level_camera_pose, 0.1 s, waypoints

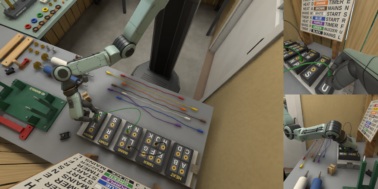R -224 749 206, 51 86 -7, -14 0 -99, 1, tips 21 41 149, 21 69 151, 8 54 76, -14 52 68. Base. Camera 852, 2 91 41, 100 -2 0
R444687302551586493486500401001t500500500i500500500m500500500r500500500 B500500500

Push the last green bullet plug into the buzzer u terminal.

Rt501507498i501492497m500500501r500500501
